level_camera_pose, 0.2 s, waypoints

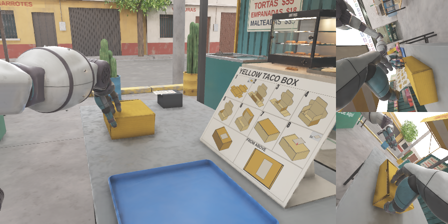R -201 285 924, 24 93 29, -13 -26 96, 72, tips 22 12 154, 30 104 155, 6 105 155. L -331 212 1166, 95 24 -19, 16 14 98, 73, tips 21 -11 153, 30 -105 154, 6 -104 154. Base. Camera 374, 0 28 96, 100 0 0
R450571481524593529487474596072t500500500i500500500m500500500 L417553541595524481516514598073t500500500i500500500m500500500 B500500500

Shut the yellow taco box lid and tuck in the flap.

R450571481524593528487474596072t500501500i501500500 L418553542595524481516514598072i500502500
